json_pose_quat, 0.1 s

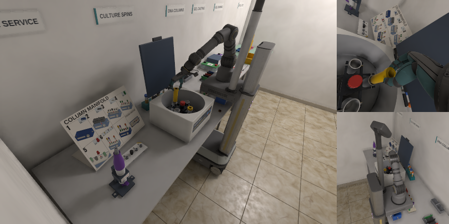R 205 511 1004, -1 0 -100, 66 75 -1, 29, tips 12 18 104, 17 58 105, 4 60 105. Base. Camera -283 1313 1517, 44 -66 -60, -81 -59 5
{"arm": {"position": [0.205, 0.511, 1.004], "rotation": [0.004, -0.355, -0.935, 0.003], "gripper": 0.029, "thumb": [0.012, 0.018, 0.104], "index": [0.017, 0.058, 0.105], "middle": [0.004, 0.060, 0.105]}, "base": [0.000, 0.000, 0.000]}

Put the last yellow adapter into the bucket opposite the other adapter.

{"arm": {"position": [0.205, 0.511, 1.002], "rotation": [0.002, -0.356, -0.935, 0.001], "gripper": 0.014, "thumb": [0.012, 0.034, 0.100], "index": [0.017, 0.050, 0.103], "middle": [0.004, 0.052, 0.102]}}
